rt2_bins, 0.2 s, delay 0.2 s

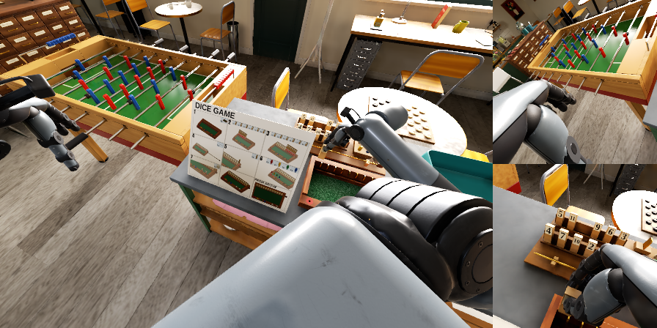R 309 -542 122, 17 42 -89, 50 -81 -29, 9, tips 17 34 123, 25 60 124, 6 60 124, -14 43 56. L 516 124 354, 0 0 -100, -100 0 0, 96, tips 17 13 122, 29 -106 123, 6 -107 125, -18 -107 121. Base. Head -34 54. Camera 110 -40 624, 49 -33 -81, -56 -83 0

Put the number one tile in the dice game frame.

0 128 133 124 126 128 130 255 128 128 128 128 128 128 128 128 128 128 128 128 128 128 128 128 128 128 0 128 128 128 128 128 128 128 128 128 128 128 128 128 128 128 128 128
